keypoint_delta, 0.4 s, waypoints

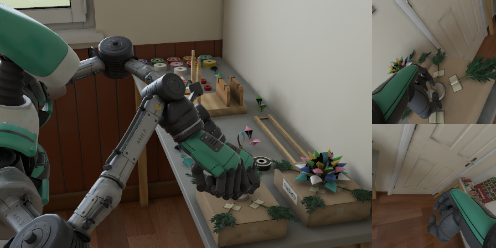R 62 521 810, 0 100 0, 91 0 -41, 5, tips 18 33 106, 18 61 108, 7 43 74, -10 40 66, -22 39 59. L 136 706 1121, 10 99 -2, -95 11 30, 7, tips 18 -31 106, 19 -61 108, 7 -44 67, -10 -40 58, -22 -40 53. Base. Camera 774, 0 42 91, 100 0 0

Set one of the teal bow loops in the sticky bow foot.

R500500500504501498496501502t500500500i500500500m500501499r500500500l501501499 L501496500503500499494501502t499499500i500499500m500500507r500500505l501501505 B500500500
